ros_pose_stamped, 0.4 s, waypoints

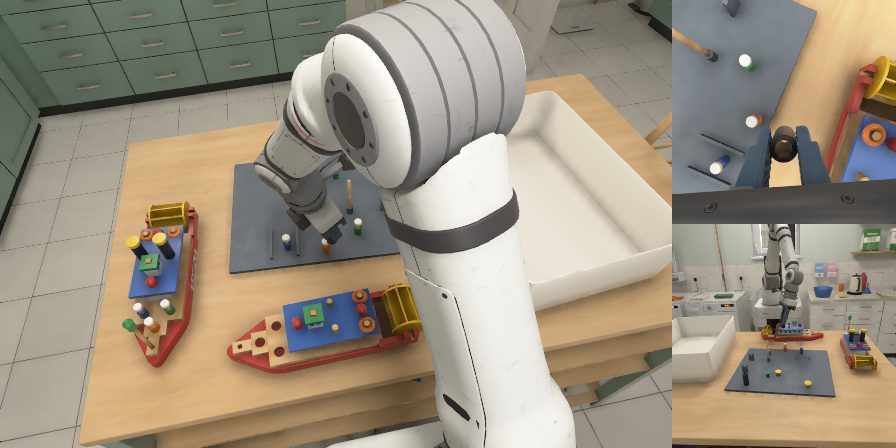R 525 105 160, 13 -27 -95, -91 -40 -1, 21. Base. Camera 49 156 796, 60 -8 -79, -18 -98 -5
pose: {position: {x: 0.5252, y: 0.1052, z: 0.1597}, orientation: {x: 0.828, y: -0.540, z: 0.129, w: 0.081}}
gripper: {position: 0.0210}
base: {forward: 0.0000, left: 0.0000, turn_left: 0.000}

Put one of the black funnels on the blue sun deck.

pose: {position: {x: 0.3942, y: 0.1264, z: 0.1658}, orientation: {x: 0.727, y: -0.670, z: 0.110, w: 0.103}}
gripper: {position: 0.0000}
base: {forward: 0.0001, left: 0.0000, turn_left: 0.000}
